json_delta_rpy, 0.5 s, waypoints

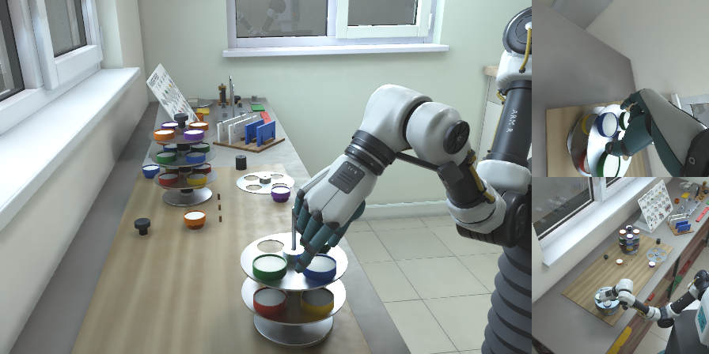R 536 -256 164, 6 -36 -93, 99 16 0, 48, tips 15 3 125, 15 90 126, 6 44 68, -10 42 60, -22 40 55. Base. Camera 983 119 504, -63 -68 -36, -73 68 -1

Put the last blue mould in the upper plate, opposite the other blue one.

{"arm": {"position": {"x": 12.0, "y": -71.0, "z": 43.4}, "rotation": {"roll": 6.6, "pitch": 0.9, "yaw": -10.1}, "grip": 0.50, "thumb": {"thumb_x": 0.0, "thumb_y": 1.0, "thumb_z": 0.0}, "index": {"index_x": 0.1, "index_y": 0.0, "index_z": 0.1}, "middle": {"middle_x": 0.0, "middle_y": 0.0, "middle_z": 5.0}, "ring": {"ring_x": 0.1, "ring_y": -1.4, "ring_z": 6.1}, "little": {"little_x": 0.7, "little_y": -0.3, "little_z": 3.3}}, "base": {"forward": 0.0, "left": -0.1, "turn_left": 0.0}}
